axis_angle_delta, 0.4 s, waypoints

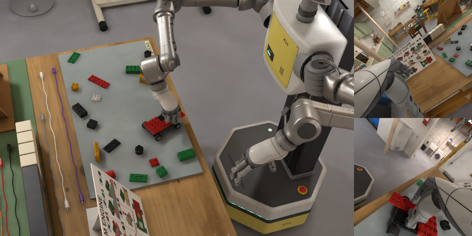R 560 43 50, 1 2 -100, -34 94 1, 8, tips 17 31 121, 19 62 122, 7 48 72, -11 45 64. L 452 513 322, 0 0 -100, -100 0 0, 104, tips 9 10 133, 25 -112 135, 6 -113 135, -11 -113 131. Base. Camera 951 1218 1518, -22 -61 -76, -96 29 4

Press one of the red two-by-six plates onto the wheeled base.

right position: 0.0 -0.1 -1.3; rotation: -0.57 0.53 0.62 0.3; gripper: 0.0; thumb: 0.1 0.8 -0.1; index: 0.1 -0.7 -0.2; middle: 0.0 0.1 -0.3; ring: 0.0 0.1 -0.2
left position: 0.1 0.0 -0.1; rotation: -0.23 0.97 0.01 0.1
base: 0.0 0.0 0.0
